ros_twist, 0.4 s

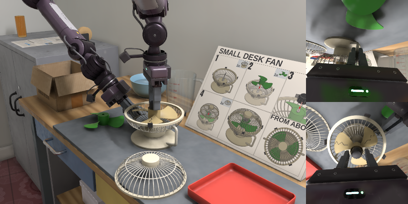R 535 -26 134, 0 0 -100, 22 98 0, 44. L 514 71 62, 50 -50 -70, 70 71 -1, 8. Base. Camera 141 -818 483, 41 84 -36, 90 -44 0

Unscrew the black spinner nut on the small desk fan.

right_twist: {linear: {x: -0.002, y: -0.001, z: -0.005}, angular: {x: -0.01, y: 0.00, z: 0.00}}
right_gripper: {position: 0.000}
left_twist: {linear: {x: 0.000, y: 0.000, z: 0.000}, angular: {x: 0.00, y: 0.00, z: 0.00}}
left_gripper: {position: 0.000}
cmd_vel: {linear: {x: 0.000, y: 0.000}, angular: {z: 0.000}}
